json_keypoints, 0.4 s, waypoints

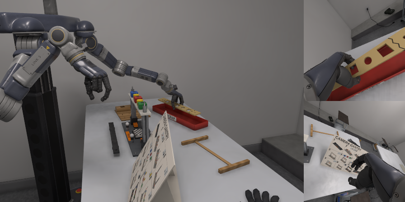R 419 -304 1114, -1 -1 -100, 100 1 -1, 31, tips 15 24 124, 24 70 125, 6 69 125, -10 40 66, -21 39 60. L 570 482 830, 0 0 -100, -64 -77 0, 33, tips 15 -24 124, 23 -74 125, 6 -70 125, -10 -43 56, -22 -41 51. Base. Camera 834 -1037 1340, -27 92 -29, 96 27 -2
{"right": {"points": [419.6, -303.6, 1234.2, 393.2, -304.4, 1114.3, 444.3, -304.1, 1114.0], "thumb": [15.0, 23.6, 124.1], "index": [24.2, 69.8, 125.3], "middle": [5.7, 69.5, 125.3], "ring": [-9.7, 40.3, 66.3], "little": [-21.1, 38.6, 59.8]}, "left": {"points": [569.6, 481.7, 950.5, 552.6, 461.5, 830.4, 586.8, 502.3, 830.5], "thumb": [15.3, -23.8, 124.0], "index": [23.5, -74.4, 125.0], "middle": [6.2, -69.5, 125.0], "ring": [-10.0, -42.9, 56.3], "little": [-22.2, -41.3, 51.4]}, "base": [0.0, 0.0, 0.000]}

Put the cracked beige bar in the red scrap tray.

{"right": {"points": [419.5, -303.4, 1234.1, 392.6, -304.5, 1114.3, 444.8, -304.2, 1114.0], "thumb": [14.9, 23.7, 124.1], "index": [24.2, 69.8, 125.2], "middle": [5.7, 69.6, 125.3], "ring": [-9.7, 40.4, 66.2], "little": [-20.8, 38.6, 59.8]}, "left": {"points": [567.7, 483.3, 915.1, 555.7, 468.0, 795.2, 580.3, 497.4, 795.1], "thumb": [17.9, -36.4, 121.7], "index": [22.5, -65.5, 123.8], "middle": [6.1, -68.2, 124.6], "ring": [-10.0, -43.1, 56.1], "little": [-21.6, -41.3, 52.0]}, "base": [-0.1, -0.4, 0.000]}
